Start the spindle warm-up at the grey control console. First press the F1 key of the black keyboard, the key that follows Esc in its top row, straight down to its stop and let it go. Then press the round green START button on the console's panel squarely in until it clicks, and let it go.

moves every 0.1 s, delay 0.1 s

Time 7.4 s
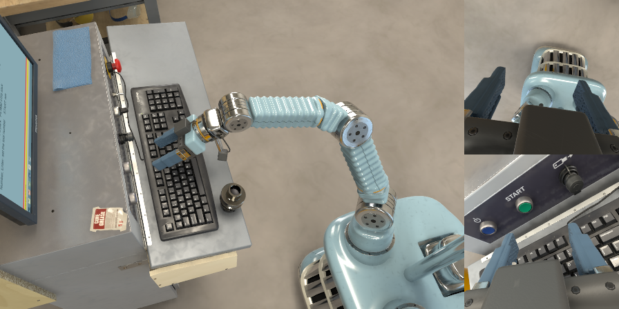C563 R461738373416549478493531595084e585738394 L556751242501600500473500596094e626731243

R529476507
R518485504
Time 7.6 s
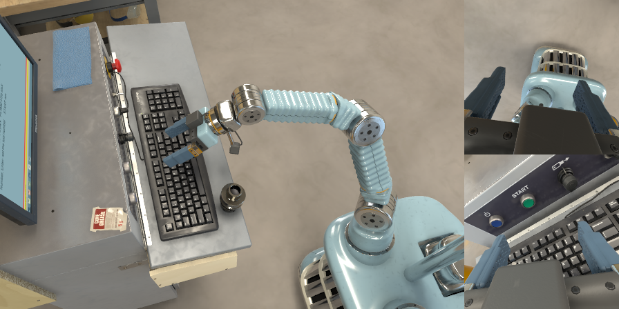C563 R466734374416549477493531595094e588737394 L556751242501600500473500596094e626731243

hold
hold
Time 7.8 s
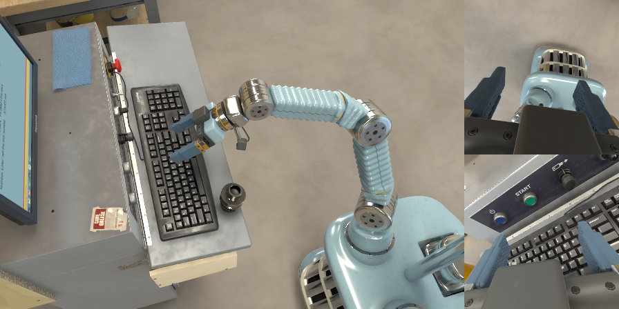C563 R469732375416550477493531595094e591735393 L556751242501600500473500596094e626731243

hold
hold
hold
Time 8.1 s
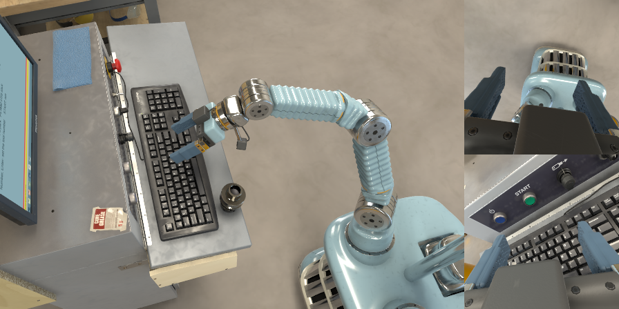C563 R469732375416550477493531595094e591735393 L556751242501600500473500596094e626731243

R501498500
R502496500
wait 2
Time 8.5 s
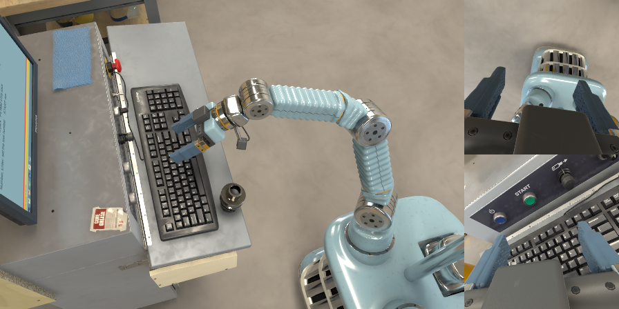C563 R469731375416550477493531595094e591735393 L556751242501600500473500596094e626731243

hold
hold
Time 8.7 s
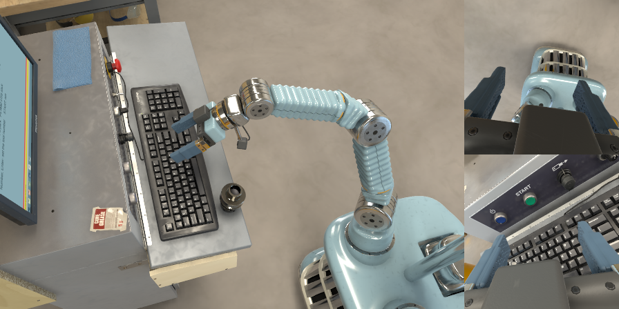C563 R469731375416550477493531595094e591735393 L556751242501600500473500596094e626731243

hold
hold
